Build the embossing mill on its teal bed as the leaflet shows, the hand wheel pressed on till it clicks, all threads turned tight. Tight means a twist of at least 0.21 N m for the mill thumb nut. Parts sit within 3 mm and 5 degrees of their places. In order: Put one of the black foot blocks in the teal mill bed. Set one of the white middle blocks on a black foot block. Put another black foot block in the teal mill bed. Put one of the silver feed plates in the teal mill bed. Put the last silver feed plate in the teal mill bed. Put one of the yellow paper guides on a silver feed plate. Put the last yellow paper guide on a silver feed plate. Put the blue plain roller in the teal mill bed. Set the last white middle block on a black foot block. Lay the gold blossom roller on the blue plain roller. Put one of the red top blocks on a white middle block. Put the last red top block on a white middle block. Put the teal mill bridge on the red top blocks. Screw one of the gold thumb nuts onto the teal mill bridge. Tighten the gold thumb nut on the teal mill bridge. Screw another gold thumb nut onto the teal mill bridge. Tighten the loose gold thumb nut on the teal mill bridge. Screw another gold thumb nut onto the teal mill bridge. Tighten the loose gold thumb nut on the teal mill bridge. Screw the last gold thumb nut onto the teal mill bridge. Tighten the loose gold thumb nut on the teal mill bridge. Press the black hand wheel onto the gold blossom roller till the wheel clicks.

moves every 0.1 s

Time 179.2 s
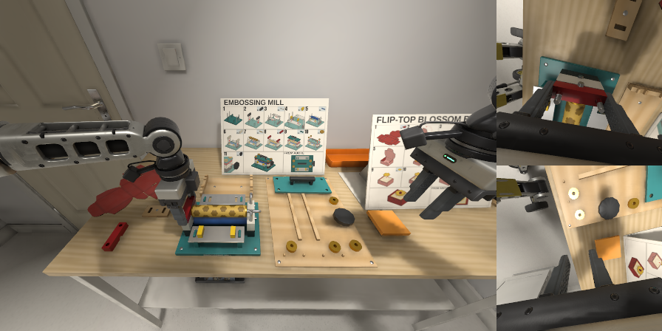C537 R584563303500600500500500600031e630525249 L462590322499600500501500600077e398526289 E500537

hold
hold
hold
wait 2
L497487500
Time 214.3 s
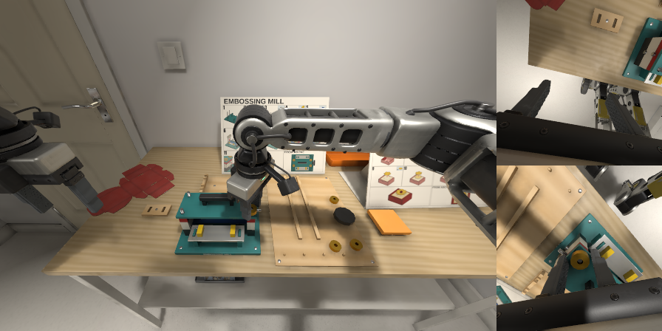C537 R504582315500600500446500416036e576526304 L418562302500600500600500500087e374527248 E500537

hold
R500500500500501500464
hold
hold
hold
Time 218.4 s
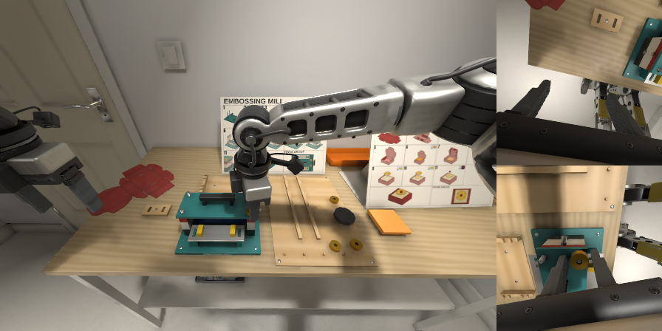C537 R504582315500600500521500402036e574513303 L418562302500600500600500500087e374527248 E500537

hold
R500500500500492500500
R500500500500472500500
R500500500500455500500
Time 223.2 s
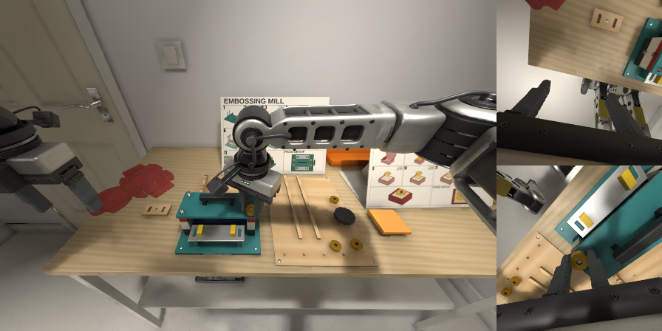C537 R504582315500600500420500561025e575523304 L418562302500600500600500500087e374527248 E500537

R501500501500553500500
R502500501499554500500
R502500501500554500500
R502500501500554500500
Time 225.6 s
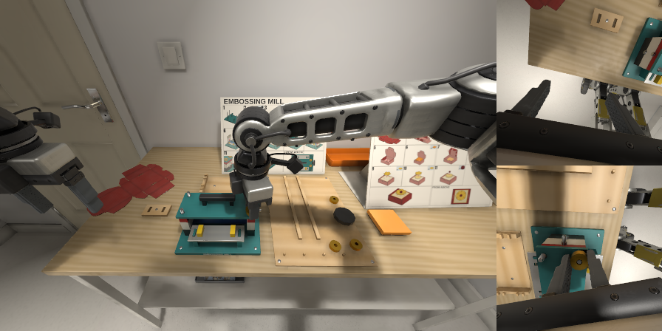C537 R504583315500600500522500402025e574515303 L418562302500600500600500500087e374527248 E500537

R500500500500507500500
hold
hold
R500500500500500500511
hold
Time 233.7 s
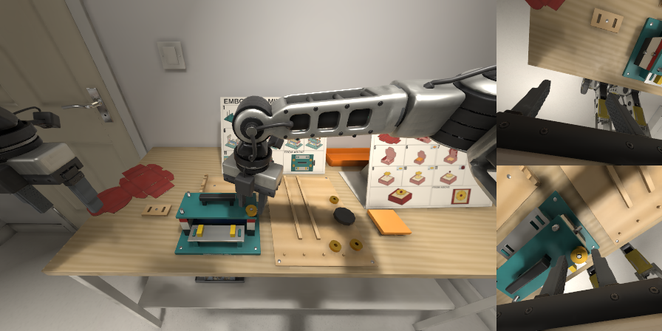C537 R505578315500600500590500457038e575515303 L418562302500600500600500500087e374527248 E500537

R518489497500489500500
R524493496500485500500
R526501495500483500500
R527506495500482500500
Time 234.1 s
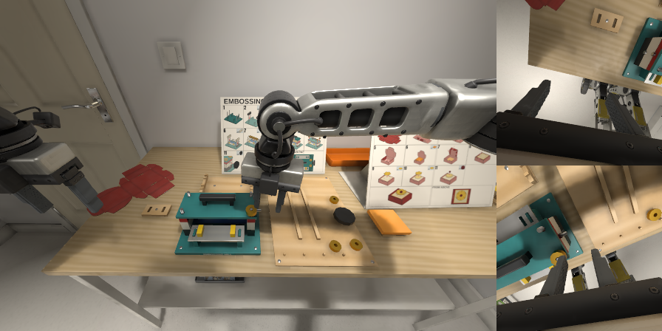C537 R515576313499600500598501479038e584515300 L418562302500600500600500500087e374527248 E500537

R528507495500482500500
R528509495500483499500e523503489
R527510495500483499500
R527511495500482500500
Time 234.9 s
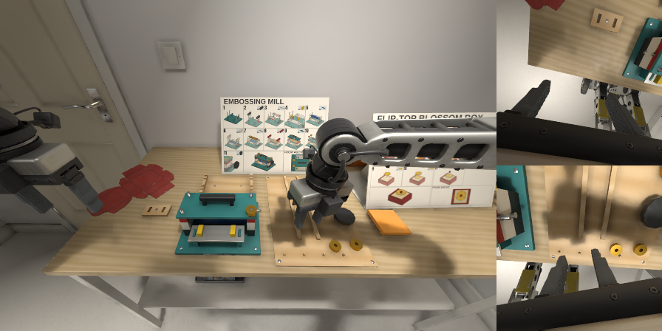C537 R539586309499600500595500531038e606522288 L418562302500600500600500500087e374527248 E500537

R528514495500482499500
R528515495500482500500
R527515495500482500500
R526515495500483500500
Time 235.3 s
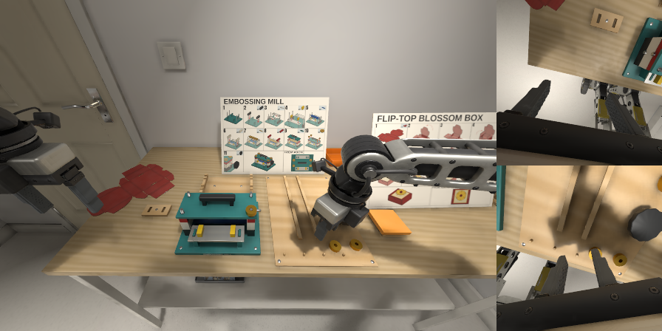C537 R551592307500600500583500556038e615526279 L418562302500600500600500500087e374527248 E500537

R525516495500484500500
R521515496500487499500
R516513497500490499500
R509508499500494500500
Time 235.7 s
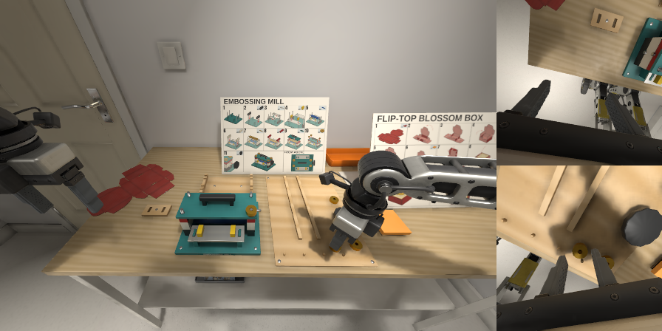C537 R559598305500600500572500570038e621529272 L418562302500600500600500500087e374527248 E500537

R503503500
hold
hold
R500508500
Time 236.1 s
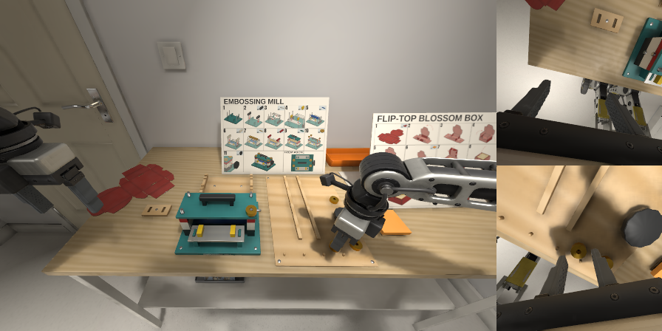C537 R559599305500600500571500570038e621529271 L418562302500600500600500500087e374527248 E500537

R499517499e497502504
R499520499500499500500
R500516500
R500509500
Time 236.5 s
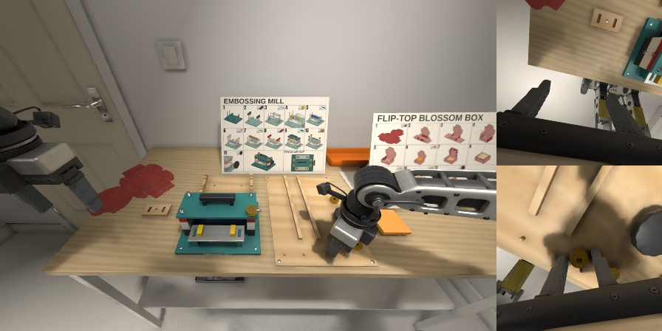C537 R559606305500600500571500571038e620531272 L418562302500600500600500500087e374527248 E500537

hold
hold
R500500500
R500500500500500500462
hold
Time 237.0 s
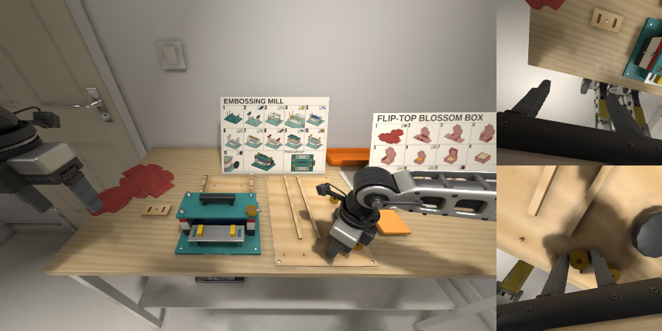C537 R559606305500600500571500571027e620531273 L418562302500600500600500500087e374527248 E500537

hold
hold
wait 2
R497489501500498500500
R492478503500494500500
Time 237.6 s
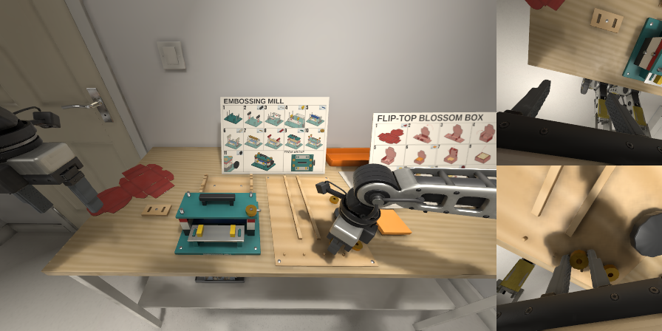C537 R558603305500600500569500572027e620531273 L418562302500600500600500500087e374527248 E500537

R486476506500488500500
R481480509500484500500
R479483510500483500500
R478484509500483500500
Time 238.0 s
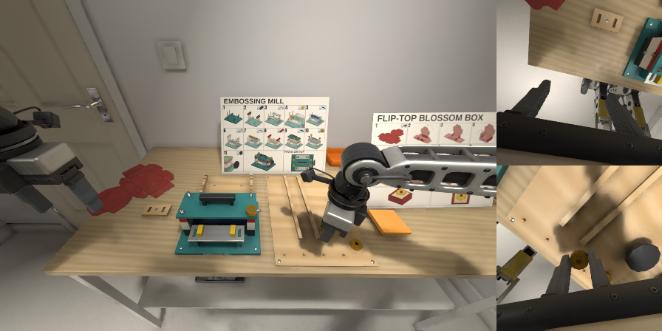C537 R550595309500600500551500586027e616527279 L418562302500600500600500500087e374527248 E500537

R478484509500482500500
R478484510500482500500
R479485510500483500500
R479485509500483500500
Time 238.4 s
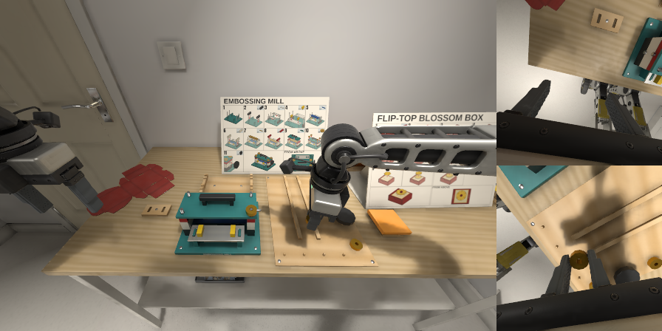C537 R541588313500600500526500597027e608524286 L418562302500600500600500500087e374527248 E500537

R478485509500482500500e481490515
R478486509500482500500e481490514
R479486510500483500500
R479486510500483500500
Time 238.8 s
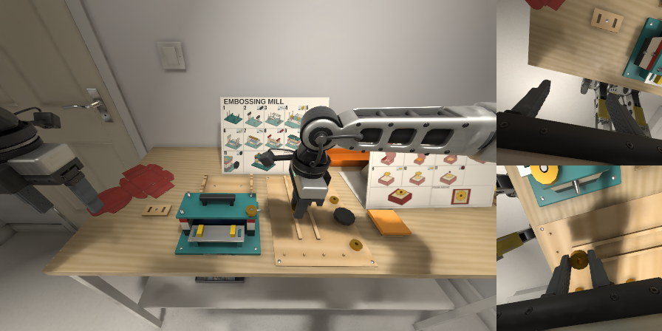C537 R531582317500600500500500600027e600521293 L418562302500600500600500500087e374527248 E500537

R478486510500482500500
R478486509500482500500
R479486509501483501500
R479487509501483500500
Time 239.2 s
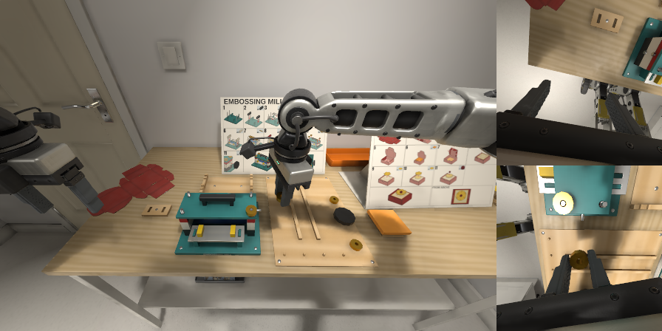C537 R522576321500600500474500596027e591518297 L418562302500600500600500500087e374527248 E500537

R479487510500482500500
R478487510500482500500
R479487509500483500500
R479487509500483500500
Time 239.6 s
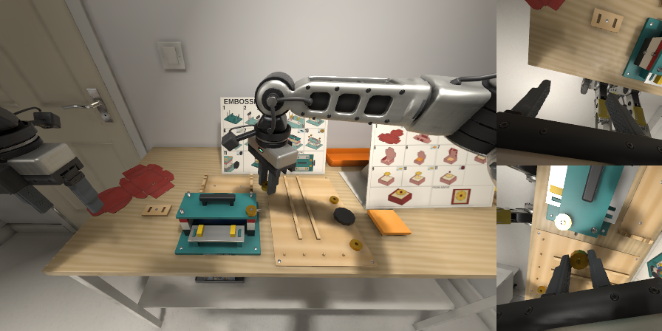C537 R513571325500600500449500586027e582517301 L418562302500600500600500500087e374527248 E500537

R479489509500482500500
R479491509501483500500
R484498507501487500500
R490505505500492500500
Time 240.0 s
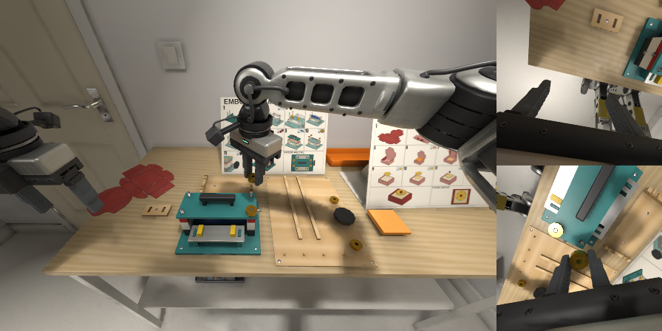C537 R505568329500600500431500573027e573516304 L418562302500600500600500500087e374527248 E500537

R496507502
R499504501
R500502500
R500502500
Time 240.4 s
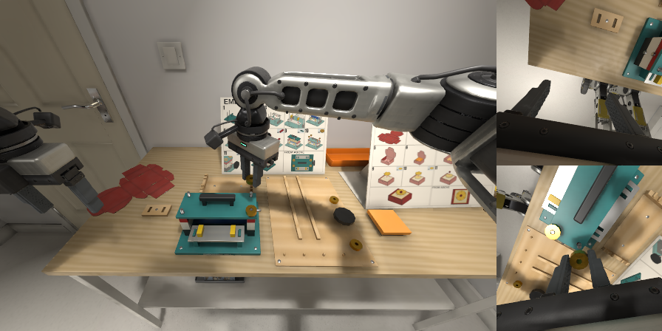C537 R504570329500600500430500572027e572517304 L418562302500600500600500500087e374527248 E500537

hold
hold
hold
R500505500
R500510500
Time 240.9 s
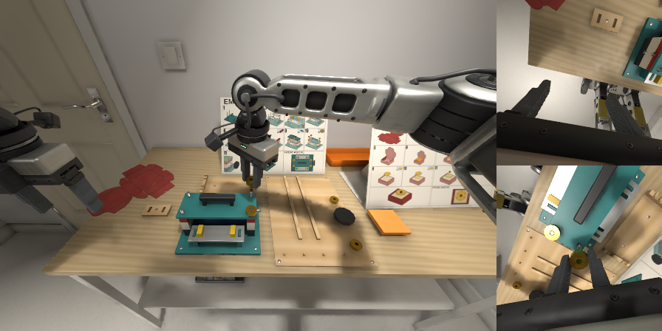C537 R504572329500600500430500572027e572518304 L418562302500600500600500500087e374527248 E500537

R500512500
R500511500
R500511500
R500510500
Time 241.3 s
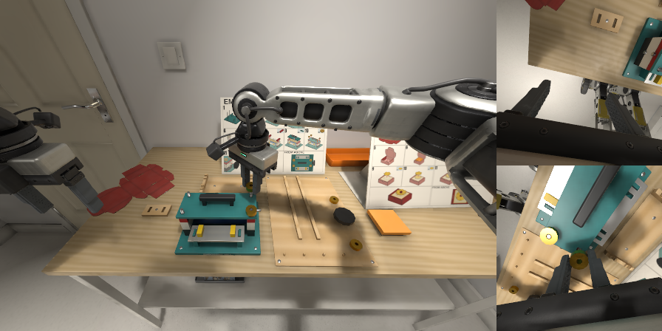C537 R504577329500600500430500572027e572520305 L418562302500600500600500500087e374527248 E500537

R500507500
R500504500
hold
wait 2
R501500500
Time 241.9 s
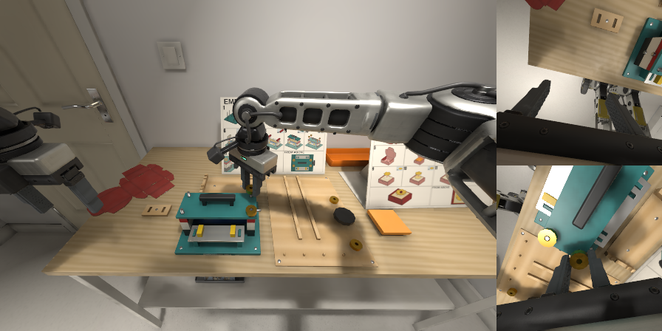C537 R504578329500600500430500572027e572521305 L418562302500600500600500500087e374527248 E500537

R501501501
R500503501
R500504500
R500505500
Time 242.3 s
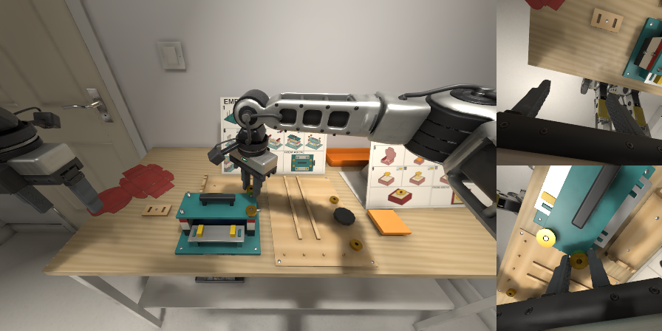C537 R504579329500600500430500572027e572522305 L418562302500600500600500500087e374527248 E500537

R500505500
R500505500
R500505500
R500504500
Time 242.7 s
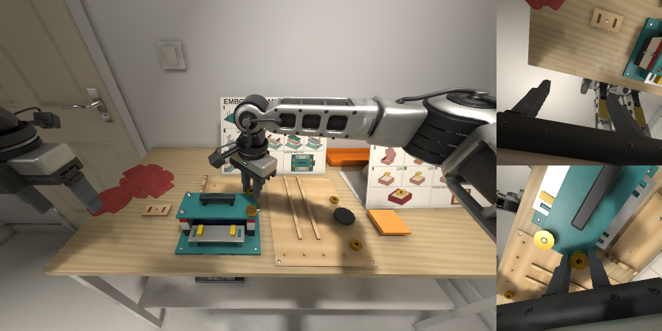C537 R504582329500600500430500572027e572523305 L418562302500600500600500500087e374527248 E500537

hold
hold
R500501500500521500500e501495499
R500501500500543500500
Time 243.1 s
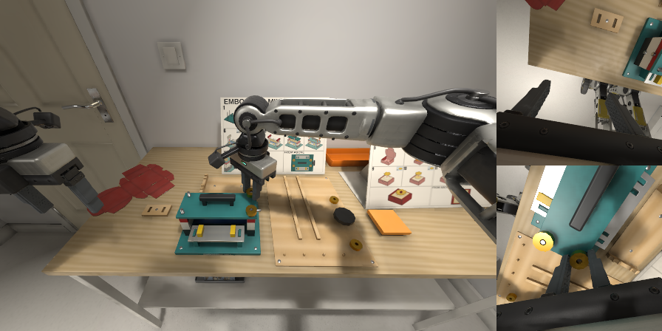C537 R504582329500600500439500579027e572522305 L418562302500600500600500500087e374527248 E500537

R500501500500552500500
R500501500500552500500
R500501500500553500500
R500501500500553500500
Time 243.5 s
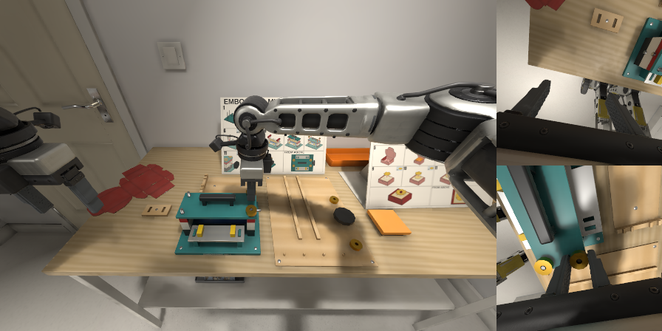C537 R504582329500600500512500599027e572521305 L418562302500600500600500500087e374527248 E500537

R500501501500552500500
R500501501500552500500
R500501501500553500500e499493499
R500501501500553500500
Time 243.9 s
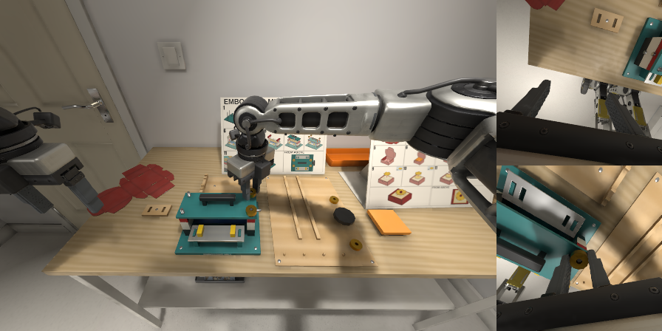C537 R504582329500600500579500562027e571519305 L418562302500600500600500500087e374527248 E500537

R501501501500552500500
R501501501500552500500
R501501501500553500500
R501501501500553500500
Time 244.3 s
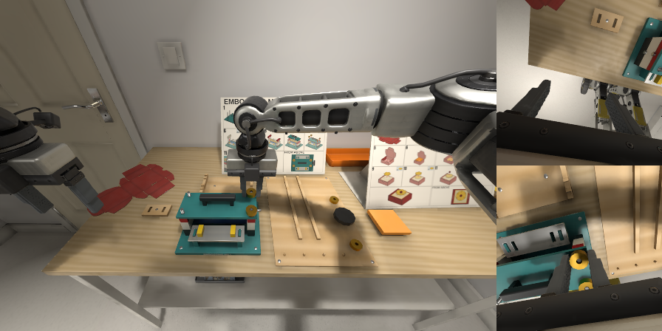C537 R504582329500600500599500489027e571517304 L418562302500600500600500500087e374527248 E500537

R501501501500553500500
R501501501500552500500e499492498
R501501501500552500500
R501501501500553500500
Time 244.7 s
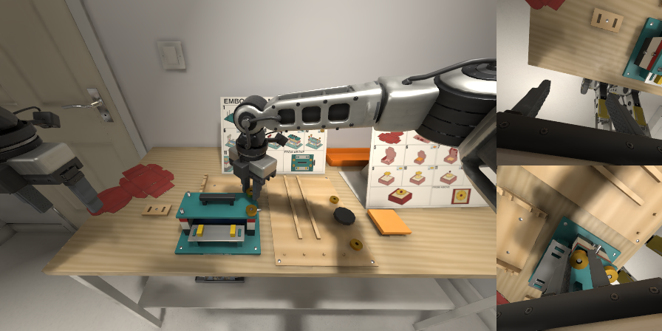C537 R504582329500600500563500423027e570514304 L418562302500600500600500500087e374527248 E500537

R501501501500553500500
R502501501500549500500
R502501501500531500500
hold
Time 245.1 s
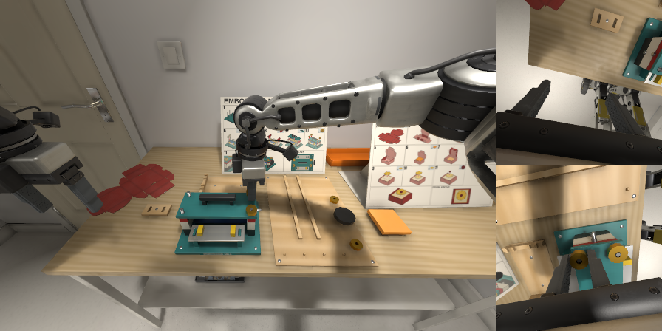C537 R504582329500600500503500400027e570511303 L418562302500600500600500500087e374527249 E500537

R502501500500502500500
hold
hold
R500500500500500500500
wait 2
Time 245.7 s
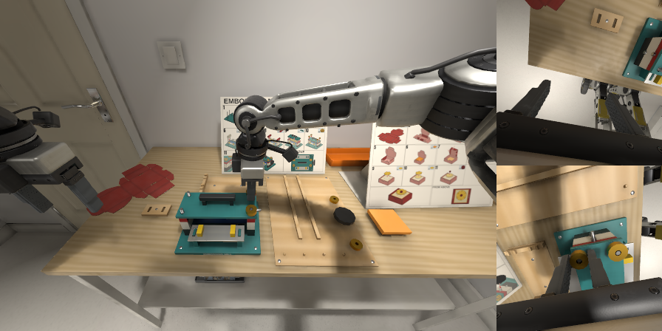C537 R504582329499600500501500400027e570511303 L418562302500600500600500500087e374526248 E500537

hold
R500500500500500500510
R500500500500500500509
R500500500500498500500
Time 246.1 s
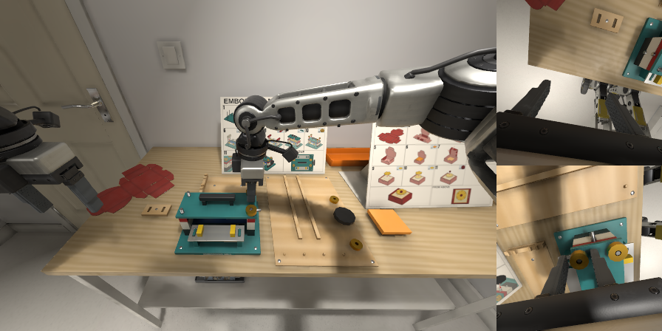C537 R504582329499600500501500400036e570511303 L418562302500600500600500500087e374527248 E500537

R501500500500481500500
R501501500500461499500
R501501500500450500500
R500500500500448500500
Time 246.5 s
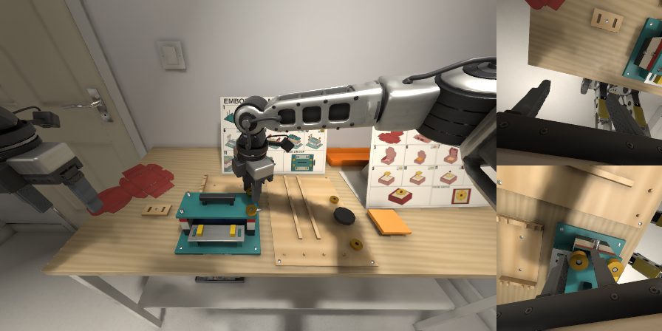C537 R505582329500600500555500416036e570513303 L418562302500600500600500500087e374527248 E500537

R500500501501447500500
R500500500501447500500
R500500500500447500500
R500500500500447500500
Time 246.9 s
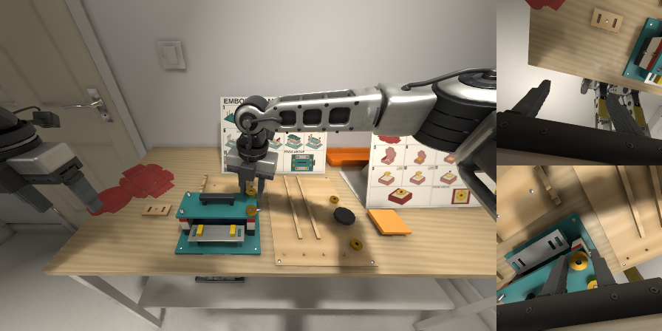C537 R505582329500600500598500480036e571516304 L418562302500600500600500500087e374527248 E500537

R500500500500447500500
R500500500500448500500
R500500500500448500500
R500500500500447500500e500501500
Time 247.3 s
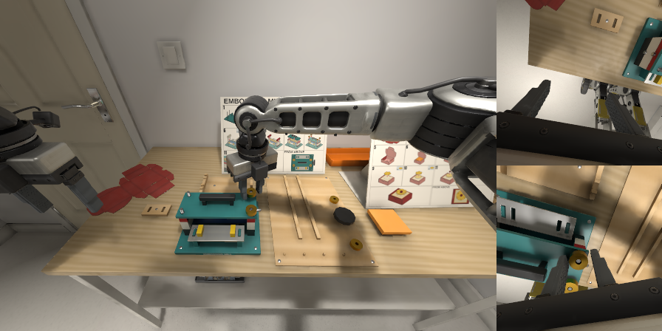C537 R505582329500600500584500555036e572519304 L418562302500600500600500500087e374526248 E500537

R500500500501447500500
R500500500501447500500
R500500500500447500500
R500500500500447500500
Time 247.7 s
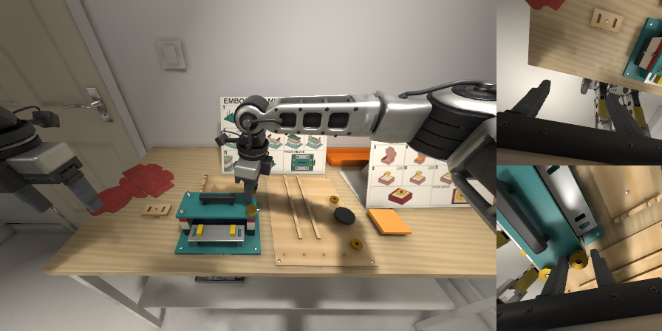C537 R504582329500600500520500598036e572520305 L418562302500600500600500500087e374526248 E500537

R500500500500447500500
R500500500500448500500
R500500500500448500500
R500500500500447500500
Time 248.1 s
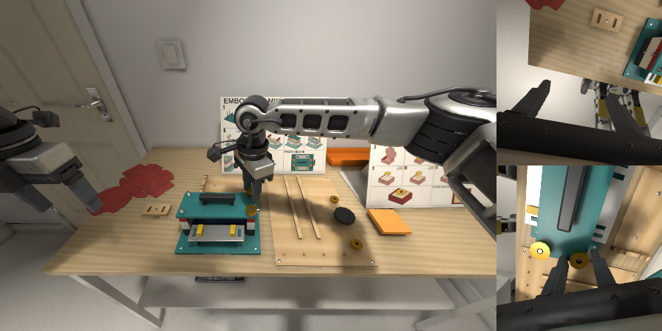C537 R504582329500600500445500584036e572522305 L418562302500600500600500500087e374526248 E500537

R500500500500447500500
R500500500500447500500
R500500500501447500500e500499500
R500500500501447500500
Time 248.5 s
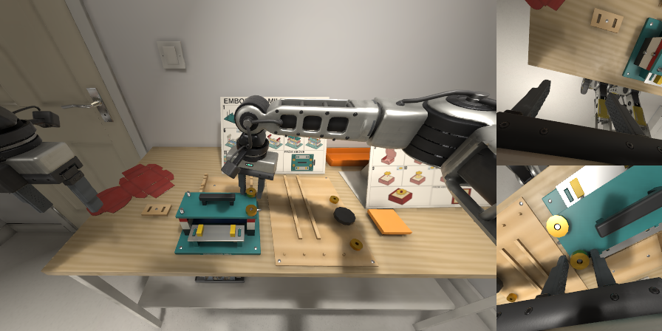C537 R504582329500600500402499520036e572524305 L418562302500600500600500500087e374527248 E500537

R500499500500447499500
R500500500500449499500
R500500500500465500500
R501500500500486500500
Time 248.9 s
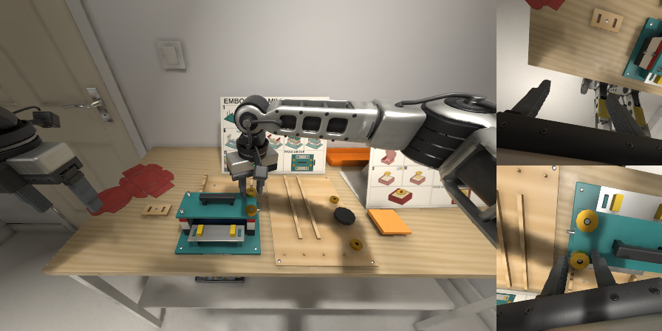C537 R505582329500600500408500461036e572524305 L418562302500600500600500500087e374526248 E500537

hold
R500500500500500500500
hold
R500500500500500500464
hold
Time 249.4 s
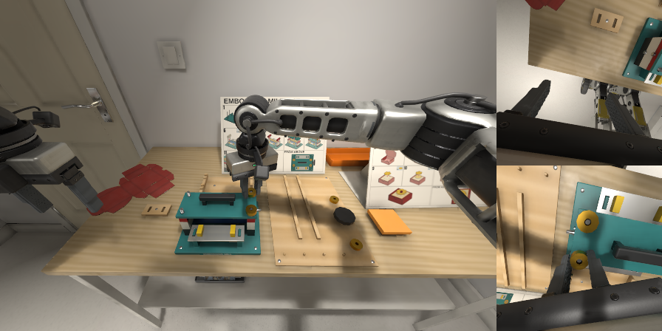C537 R504582329500600500408500460025e573524305 L418562302500600500600500500087e374527248 E500537

hold
hold
R501500501500502500500
R501500501500518500500
R501500501500539500500
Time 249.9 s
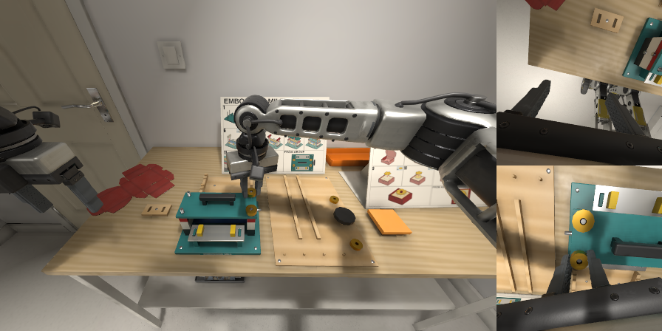C537 R504582329500600500403500477025e572524305 L418562302500600500600500500087e374527248 E500537

R501501501500550500500
R501501501500553500500
R501501501500554500500
R501501501500554500500e501494499
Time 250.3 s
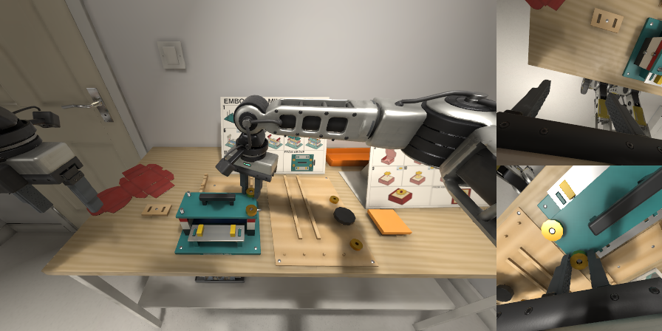C537 R504582329500600500414500552025e572524305 L418562302500600500600500500087e374527248 E500537

R501501501500554500500
R501501501500554500500
R501501501500554500500
R501501501500553500500
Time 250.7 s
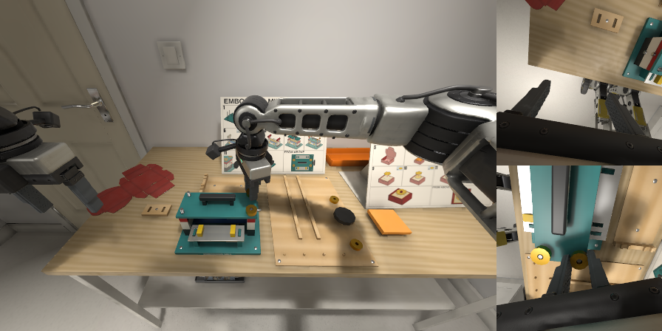C537 R504582329500600500476500597025e572522305 L418562302500600500600500500087e374527248 E500537

R502501501500553500500
R502501500500554500500
R501501500500554500500e500493499
R501501500500554500500
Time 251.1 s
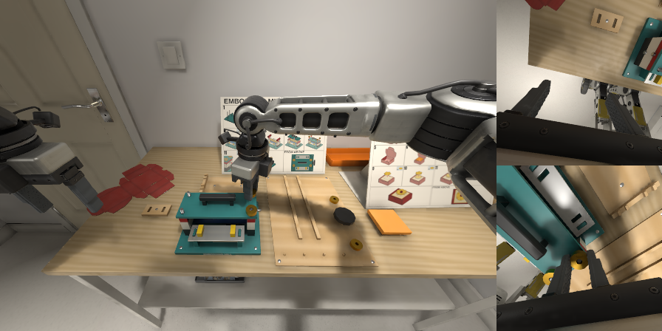C537 R504582329500600500551500586025e572520305 L418562302500600500600500500087e374527248 E500537

R501501500500554500500
R501501500500554500500
R501501500499553500500
R501501500499553500500
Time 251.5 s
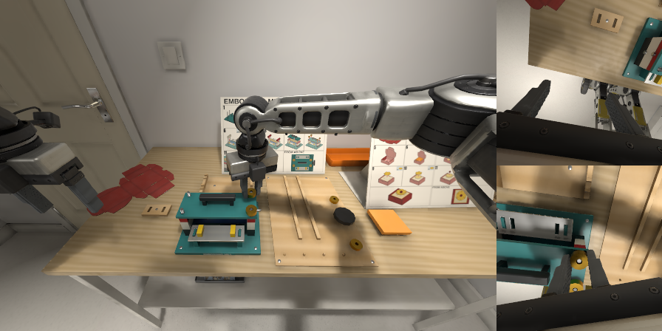C537 R504582329500600500597500524025e572518304 L418562302500600500600500500087e374527248 E500537

R501501500500554500500
R501501500500554500500
R501501500499554500500e497492499
R501501500499554500500
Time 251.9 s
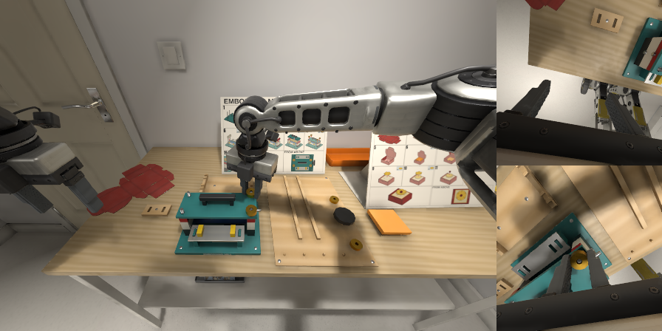C537 R504582329500600500586500448025e571516304 L418562302500600500600500500087e374527248 E500537

R501501500500553500500
R501501500500553500500
R501501500500553500500
R501501500500552500500
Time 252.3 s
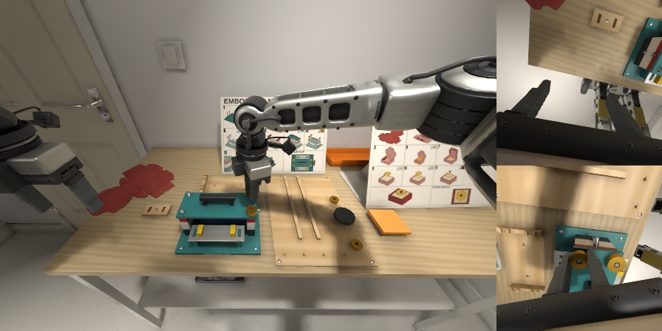C537 R504582329500600500524500403025e570513304 L418562302500600500600500500087e374527248 E500537

R501501500500536500500
R501501500500515500500
hold
hold
R501501500500500500511
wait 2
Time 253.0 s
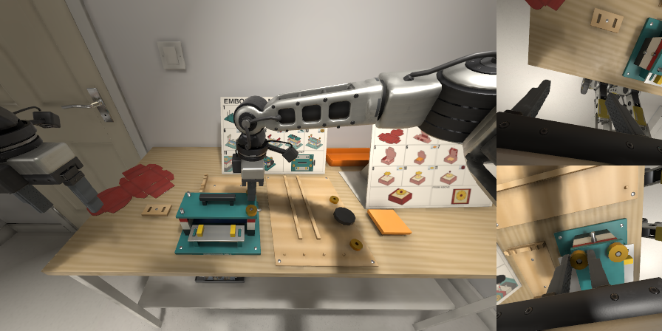C537 R504582329500600500502500400025e570512303 L418562302500600500600500500087e374527248 E500537

hold
hold
hold
R500500500500491500500
